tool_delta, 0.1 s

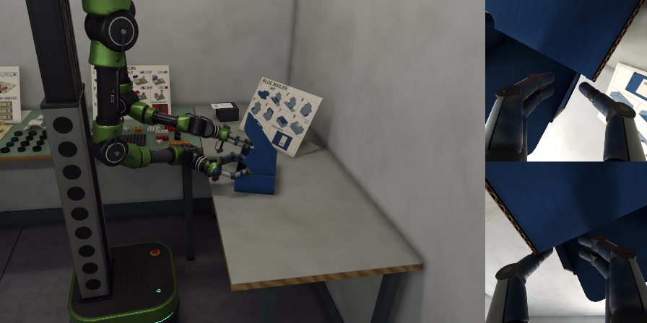R 29 705 1326, 100 -6 4, -5 -29 95, 37, tips 0 -28 145, 12 26 146, -12 26 147. L 52 704 1524, 92 17 -35, 27 37 89, 36, tips 0 28 146, 12 -25 146, -12 -26 147. Base. Camera 1613, 2 46 89, 100 -4 0

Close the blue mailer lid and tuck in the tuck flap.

R500500489500500500499t500500500i500500500m500500500 L500499489500500500499t500500500i500500500m500500500 B500500500
